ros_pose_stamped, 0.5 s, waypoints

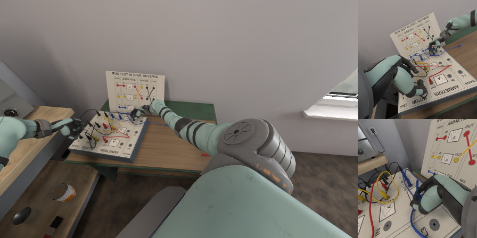R 638 -235 106, 9 86 -50, 98 -16 -10, 0, tips 16 33 90, 16 42 90, 5 37 53. L 584 4 239, -26 -27 -93, -72 69 0, 11, tips 14 -22 90, 14 -57 92, 6 -36 62. Base. Head -46 46. Camera 86 -58 698, 42 -50 -75, -72 -69 5
right_pose: {position: {x: 0.6378, y: -0.2352, z: 0.1060}, orientation: {x: -0.676, y: -0.543, z: -0.352, w: 0.353}}
right_gripper: {position: 0.0000}
right_thumb: {thumb_x: 0.0158, thumb_y: 0.0326, thumb_z: 0.0897}
right_index: {index_x: 0.0164, index_y: 0.0418, index_z: 0.0898}
right_middle: {middle_x: 0.0053, middle_y: 0.0375, middle_z: 0.0531}
left_pose: {position: {x: 0.5836, y: 0.0035, z: 0.2388}, orientation: {x: 0.384, y: -0.903, z: 0.074, w: 0.177}}
left_gripper: {position: 0.0114}
left_thumb: {thumb_x: 0.0141, thumb_y: -0.0225, thumb_z: 0.0903}
left_index: {index_x: 0.0143, index_y: -0.0565, index_z: 0.0915}
left_middle: {middle_x: 0.0055, middle_y: -0.0365, middle_z: 0.0625}
base: {forward: 0.0000, left: 0.0000, turn_left: 0.000}
head: {pan: -0.810, tilt: 0.802}

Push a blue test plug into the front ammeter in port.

right_pose: {position: {x: 0.6348, y: -0.2366, z: 0.0993}, orientation: {x: -0.676, y: -0.540, z: -0.351, w: 0.358}}
right_gripper: {position: 0.0130}
right_thumb: {thumb_x: 0.0145, thumb_y: 0.0215, thumb_z: 0.0906}
right_index: {index_x: 0.0148, index_y: 0.0569, index_z: 0.0915}
right_middle: {middle_x: 0.0054, middle_y: 0.0362, middle_z: 0.0621}
left_pose: {position: {x: 0.5840, y: 0.0030, z: 0.2383}, orientation: {x: 0.384, y: -0.903, z: 0.074, w: 0.177}}
left_gripper: {position: 0.0113}
left_thumb: {thumb_x: 0.0145, thumb_y: -0.0221, thumb_z: 0.0900}
left_index: {index_x: 0.0139, index_y: -0.0564, index_z: 0.0915}
left_middle: {middle_x: 0.0055, middle_y: -0.0365, middle_z: 0.0626}
base: {forward: -0.0001, left: -0.0001, turn_left: 0.000}
head: {pan: -0.808, tilt: 0.801}
